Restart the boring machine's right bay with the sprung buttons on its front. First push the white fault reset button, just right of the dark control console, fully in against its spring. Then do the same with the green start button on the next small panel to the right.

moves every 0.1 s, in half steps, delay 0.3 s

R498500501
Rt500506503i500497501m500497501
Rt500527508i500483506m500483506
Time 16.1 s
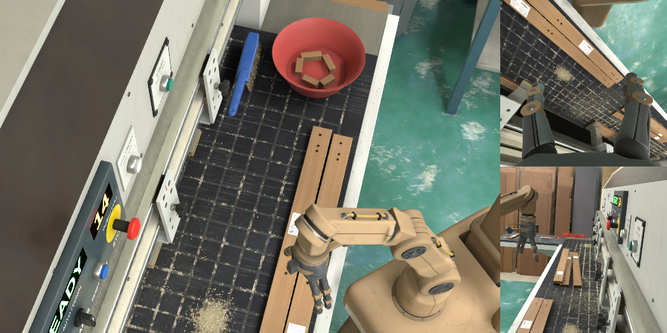C560 R529844392500600500550500413106t500437622i510562623m490562623e573816402

Rt500555507i500465509m500465509
Rt500576493i500455506m500455506
Rt500573479i500459502m500459502
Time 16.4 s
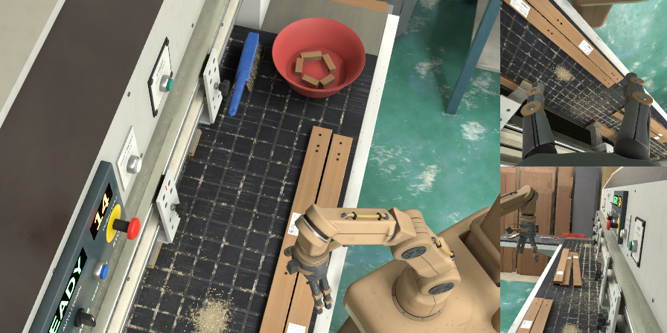C560 R529844392500600500550500413106t500440624i510561624m490561624e573816402

hold
Rt500519489i500493500m500493500
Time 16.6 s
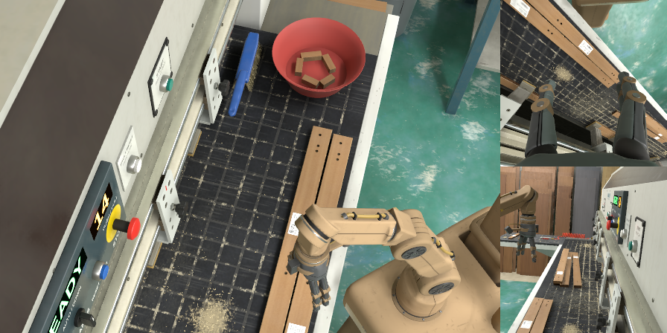C560 R530844392500600500550500413073t500461630i510548629m490548629e573816402

Rt500505497i500493499m500493499
Rt500504497i500486492m500486492
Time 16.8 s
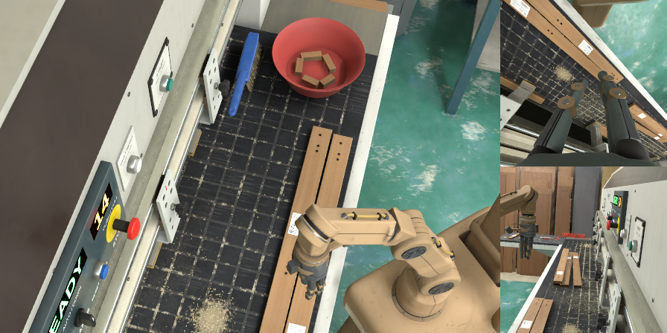C560 R529844392500600500550500413000t500517621i510519632m490519632e573816402

Rt500493501i500483477m500483477
Rt500486501i500491464m500491464
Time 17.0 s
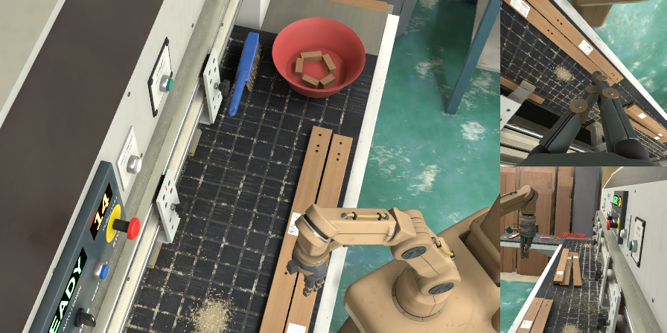C560 R529844392500600500550500413000t500518620i510521633m490521633e573816402

Rt500484501i500497467m500497467
Rt500485502i500501478m500501478
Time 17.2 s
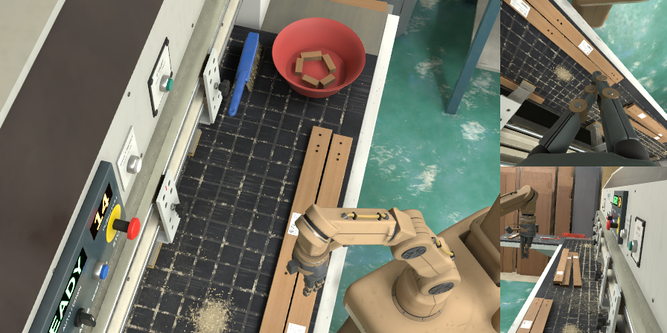C560 R529844392500600500550500413000t500516621i510515630m490515630e573816402

Rt500482509i500501485m500501485
Rt500481512i500499488m500499488
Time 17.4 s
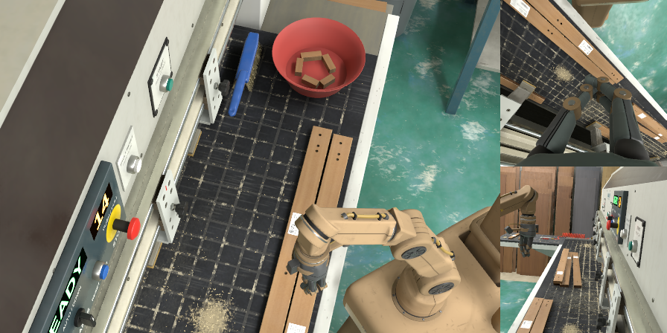C560 R529844392500600500550500413000t500518616i510507610m490507610e573816402

Ri500499489m500499489
R490494508502504508500t500482513
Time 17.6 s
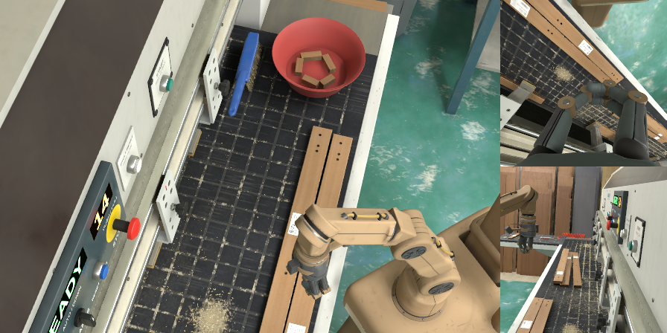C560 R529844392500600500550500413000t500521608i510511604m490511604e573816402

R478486518508512518500t500481514
R472478524509516529500t500481515i500498491m500498491
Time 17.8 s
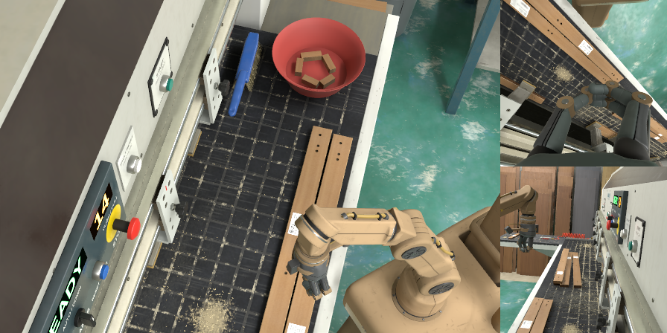C560 R529844392500600500550500413000t500522605i510513601m490513601e573816402

R471476526510516530500
R471476526510516530500i500499491m500499491
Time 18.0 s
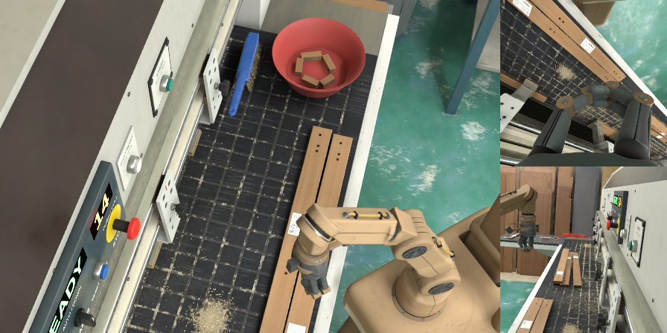C560 R528843393496600502548504412000t500523604i510513601m490513601e573816402

R468476525508518531500
R468476525509518533500
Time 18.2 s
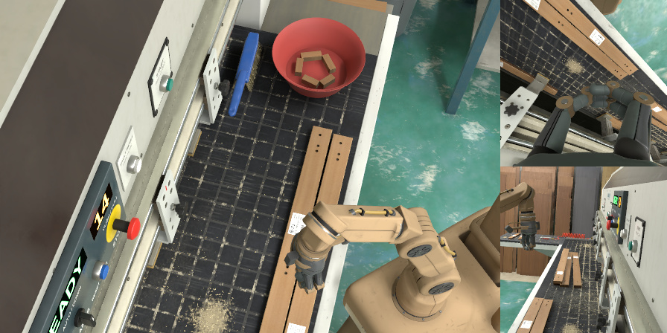C560 R524840396482598507539514409000t500523603i510513600m490513600e576815402

R466476526509516533500t500480517
R466476526506516532500t500480516i500499492m500499492
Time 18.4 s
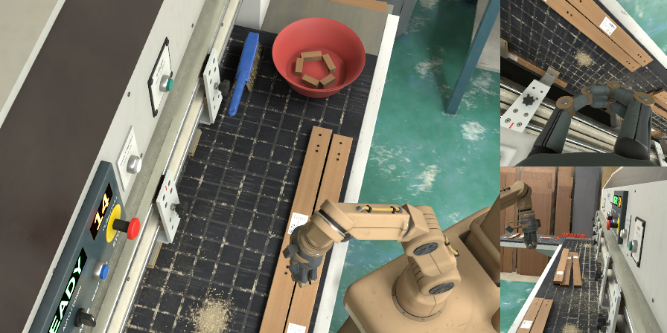C560 R521837399472595512531521407000t500523603i510513600m490513600e579814403

R466478526504516532500t500482515
R465478528505514534500t500490506i500499498m500499498
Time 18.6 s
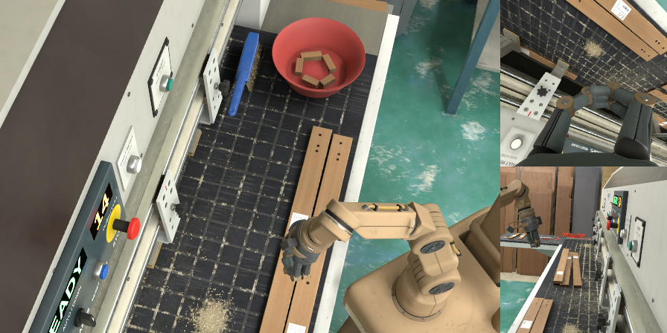C560 R517834402461591517523527406000t500521605i510513598m490513598e582813403

R465476528505514534500t500494504i500499499
R464476526502514533500t500496503
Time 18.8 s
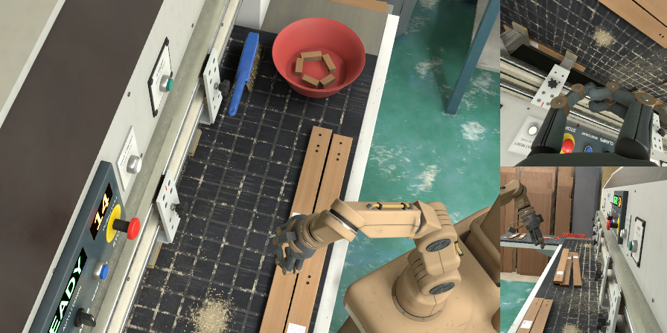C560 R514832404452585521513531406000t500505618i510512592m490512592e584812404

R462478527502514533500i500499499m500499499
R462480527503514535500i500499500
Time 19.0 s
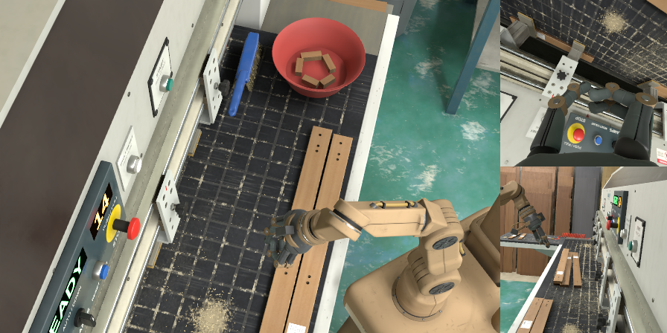C560 R510829408443578525504534406000t500501621i510512591m490512591e587812405

R462480525501512535500i500499500m500499500
R462478525501510535500i500499500m500499500
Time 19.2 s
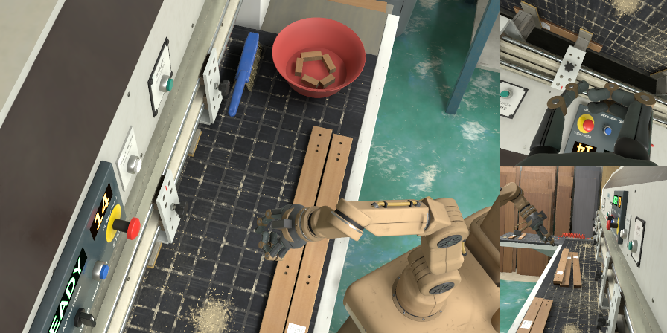C560 R506826411435570529495534406000t500499622i510511591m490511591e588812405

R461480528501510535500
R461482528499510536500t500501500
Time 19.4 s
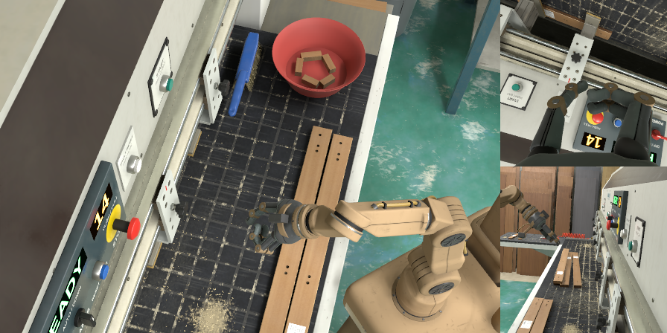C560 R502824413428561532486533407000t500499622i510511591m490511591e590811406

R460482526499510536500i500499500m500499500
R459482524499510536500
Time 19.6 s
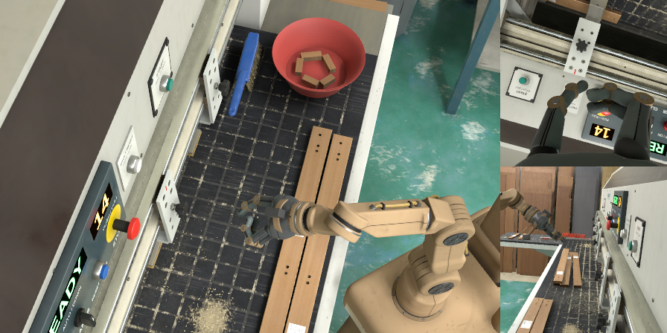C560 R498822416422551536478531407000t500499622i510510591m490510591e591811406

R459484524499508536500
R457486524497506537500
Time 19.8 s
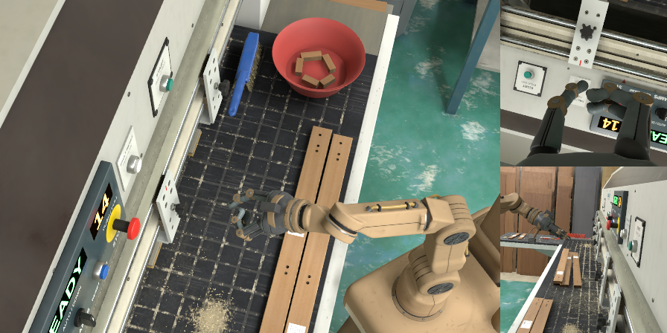C560 R494819419417540538471527408000t500500622i510510591m490510591e591811406

R457486524497506537500
R454488521497506535500
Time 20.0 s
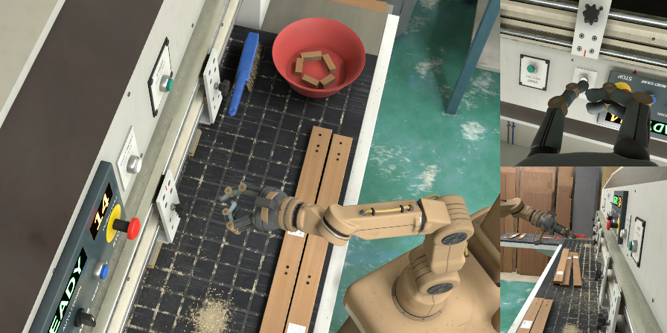C560 R489817422414529541465523409000t500500622i510509591m490509591e590811406

R452490522495504535500
R452492520492504534500
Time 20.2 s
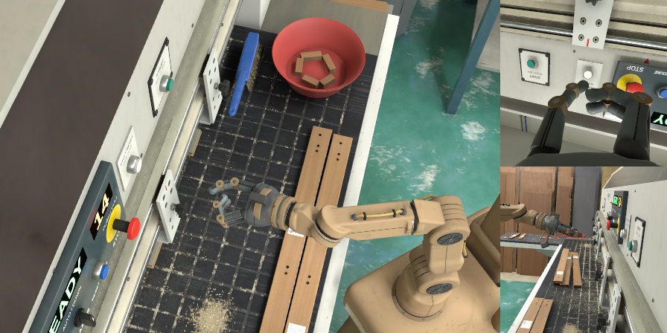C560 R486816424412521542461518410000t500500622i510509591m490509591e589812406

R455496517493502530500
R468496511496502520500
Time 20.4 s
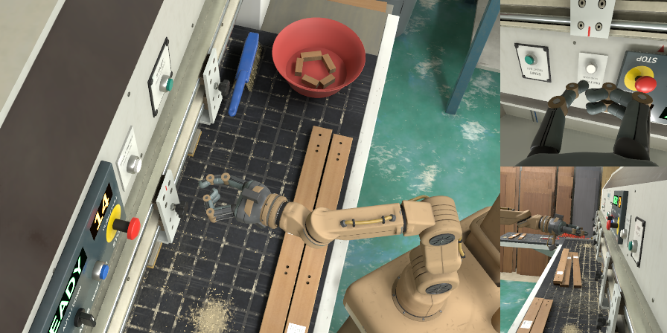C560 R480814426410507544457510410000t500500622i510509591m490509591e584813406

R487498504499500509500
hold
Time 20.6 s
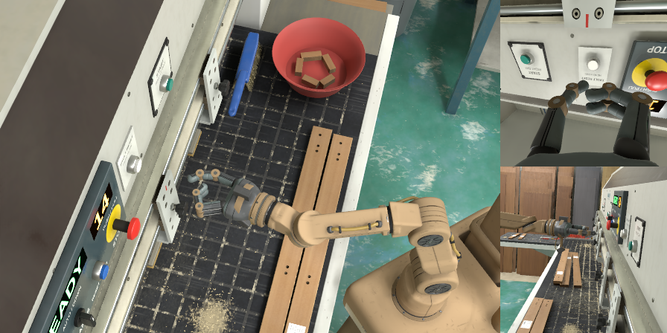C560 R475814428411498545455503411000t500500622i510509591m490509591e579814406

hold
R494500500
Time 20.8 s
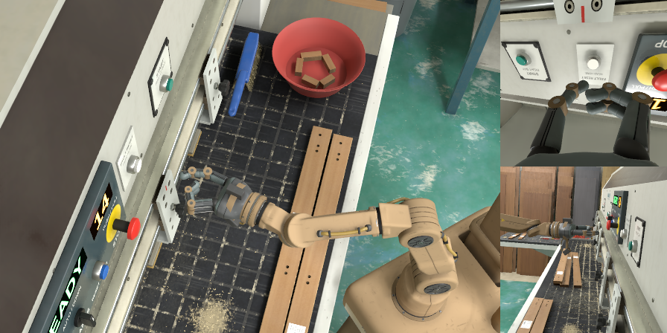C560 R473814429411495545455501411000t500500622i510509591m490509591e577814406

R474500504
R454500509
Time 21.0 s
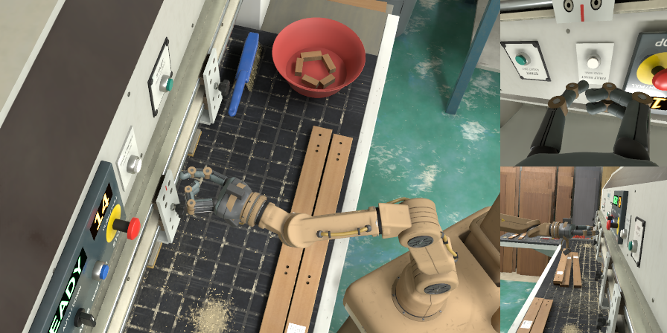C560 R474813429411495545455500411000t500500622i510509591m490509591e577814406

R442500510
R439500512
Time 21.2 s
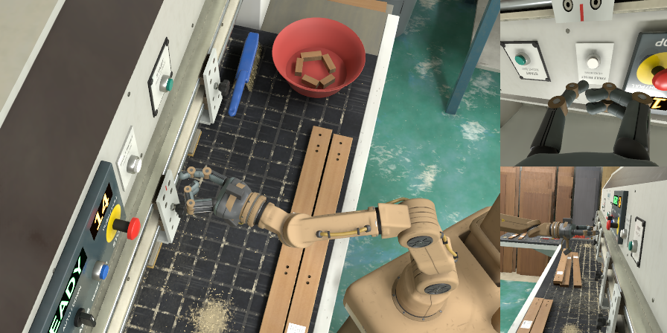C560 R472813429411495545455500411000t500500622i510509591m490509591e575815406

R447500513
R458500512
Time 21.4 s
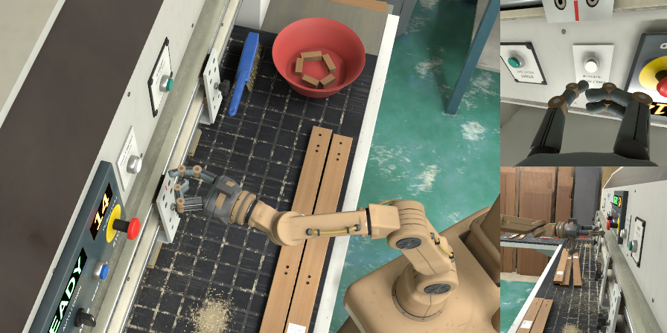C560 R466813430411495545455500411000t500500622i510509591m490509591e569818406

R467500509
R473500507
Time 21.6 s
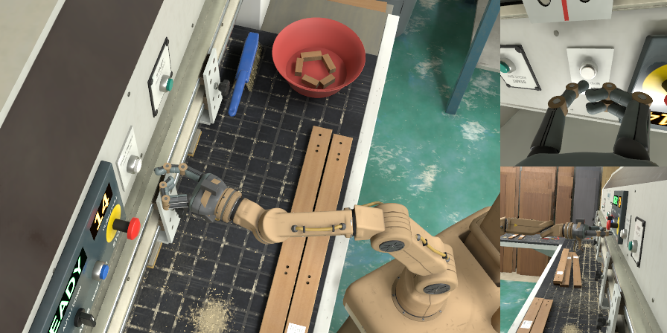C560 R460813432411495545455500411000t500500622i510509591m490509591e563822407

R478500505
R482500504
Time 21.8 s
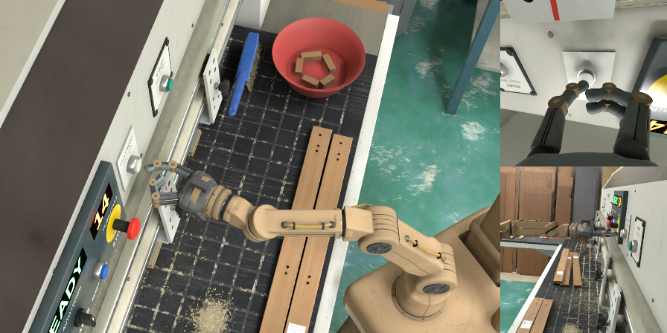C560 R457813432411495545455500411000t500500622i510509591m490509591e561823407

hold
R486504502500498500500
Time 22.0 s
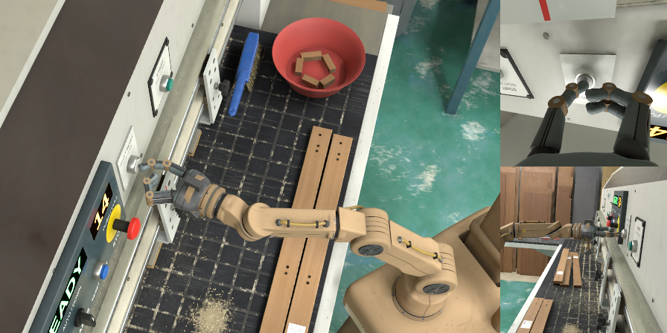C560 R454813433411495545455500411000t500500622i510509591m490509591e557827407

hold
hold
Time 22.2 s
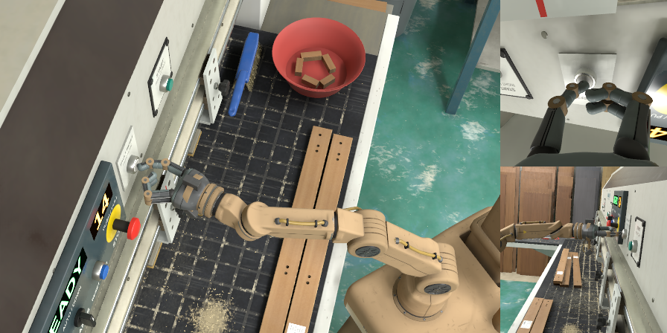C560 R454813433411495545455500411000t500501622i510509591m490509591e556828407

R510504497
R534504495500502500500t500499502
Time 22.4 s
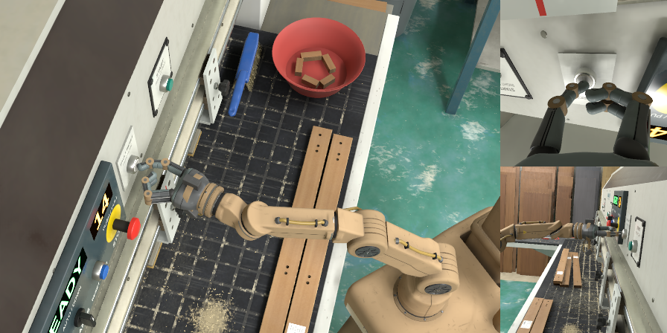C560 R454813433411495544456500410000t500501621i510509591m490509591e555828408

R556502516501506502500
R566498542501510504500
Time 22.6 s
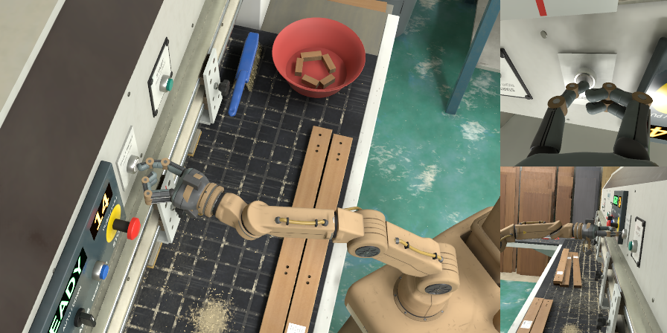C560 R455813433410495544456500410000t500501622i510509591m490509591e557826408

R560500567501514504500t500500499
R546502582503518503500
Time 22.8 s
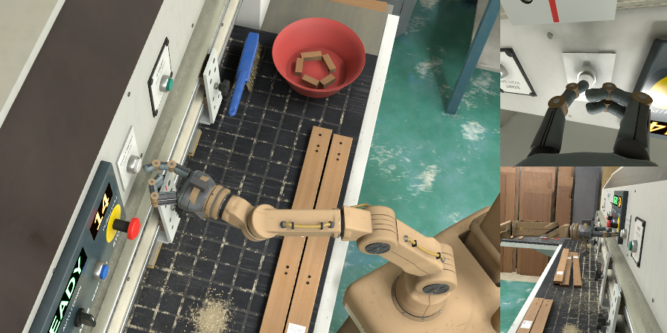C560 R461813434411494546454500411000t500500623i510509591m490509591e564821408

R534502592503520503500
R527502596504520505500
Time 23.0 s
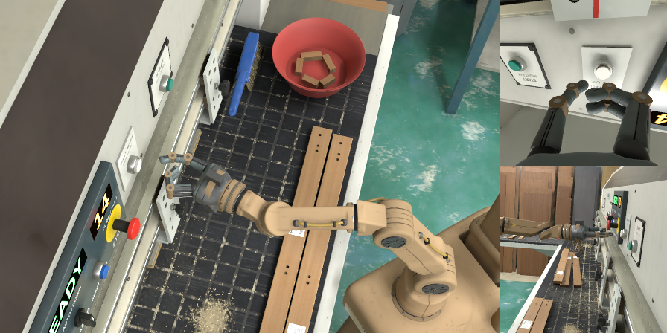C560 R468813440414493550450500413000t500500623i510509591m490509591e569818409

R521502596504520505500
R512502595504518505500
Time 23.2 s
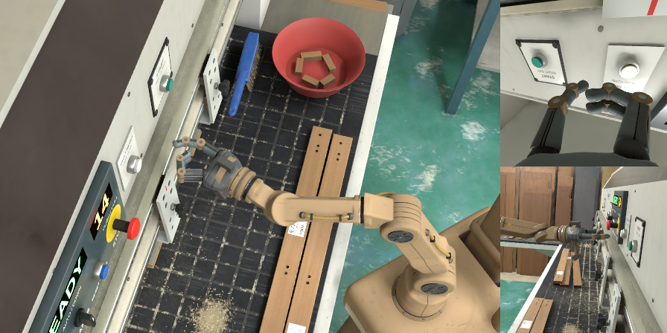C560 R472813450417491556444501417000t500500622i510509591m490509591e571817411

R498502585501516504500
R487502569501514504500
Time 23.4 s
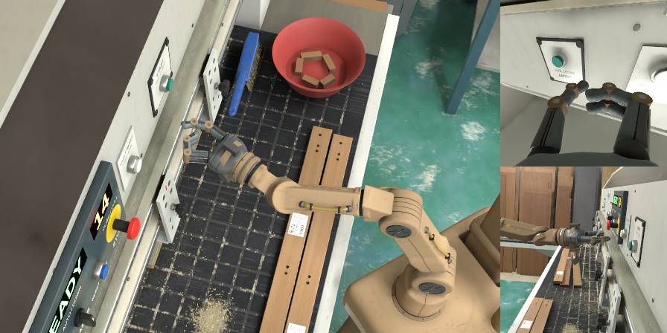C560 R474813461422488561438501421000t500500622i510509591m490509591e570818414

R473502547
R464502524503504501500
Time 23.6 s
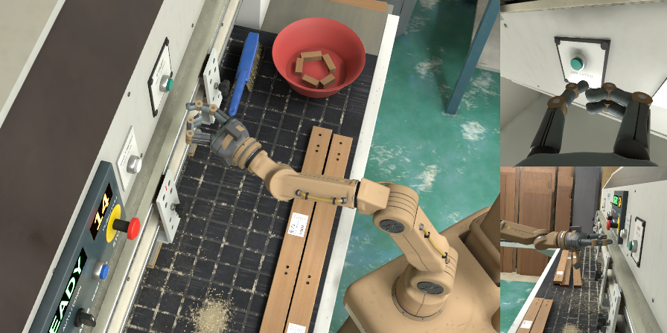C560 R475813469425487564435501424000t500500622i510509591m490509591e569819415

R464500512
R468500506
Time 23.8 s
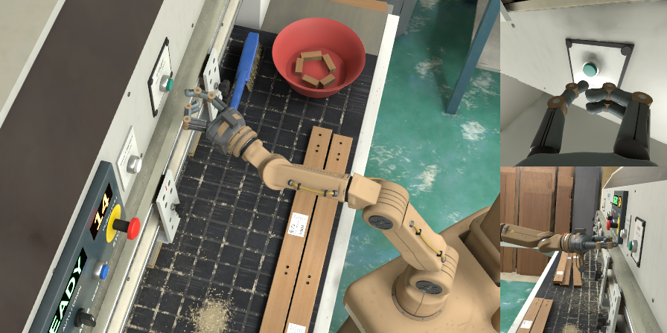C560 R472813476428486568432500427000t500500622i510509591m490509591e563823420

R477500506
R482500504
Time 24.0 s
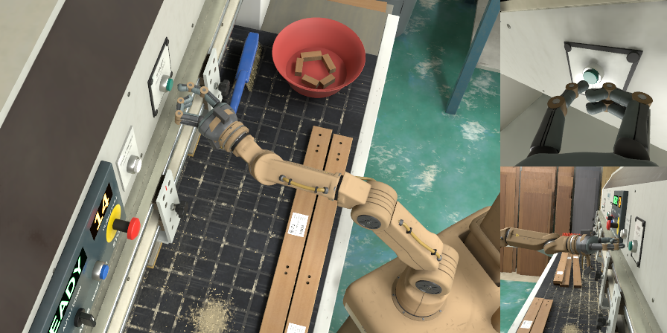C560 R469813478429485568431500428000t500500622i510509591m490509591e559827421

hold
Rt500501501
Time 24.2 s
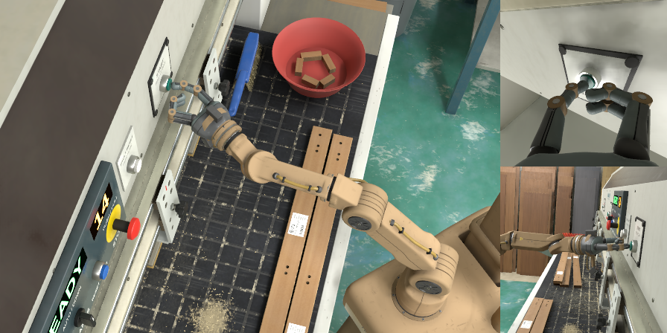C560 R466813479429485568431500428000t500500622i510509591m490509591e556830422

R488504502
hold
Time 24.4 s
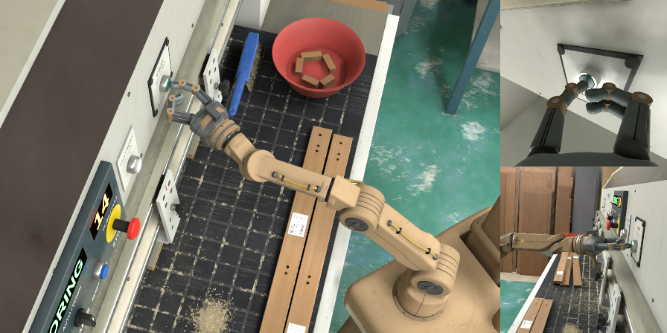C560 R466813479429485568431500428000t500499622i510509591m490509591e555831422

Rt500502500
R490504503
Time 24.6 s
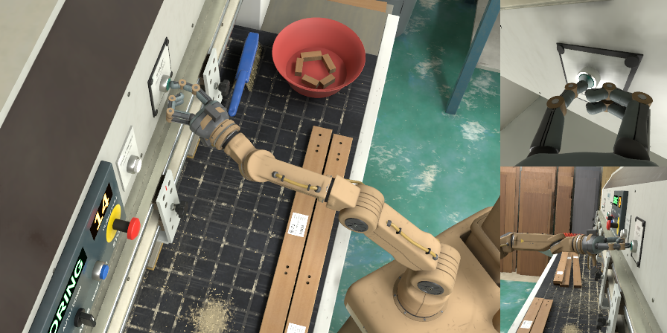C560 R466813478429485568431500428000t500499622i510509591m490509591e555832422

R512504498
R537504492t500503500
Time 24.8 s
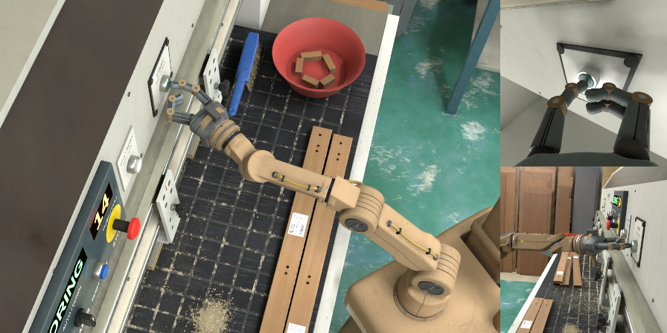C560 R466813478429485568431500428000t500499623i510509591m490509591e555832422

R563500482
R581498476t500501500
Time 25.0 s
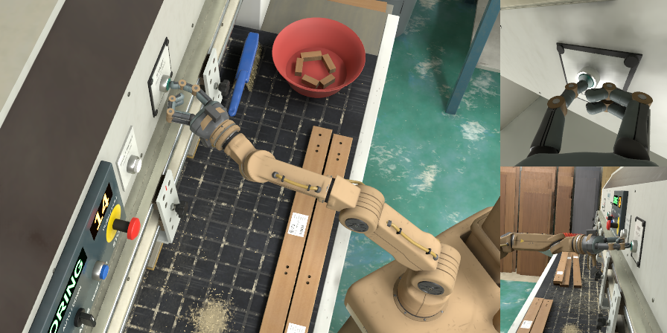C560 R467813478429485568431500428000t500500623i510509591m490509591e557829422

R585498477t500499500
R579500478
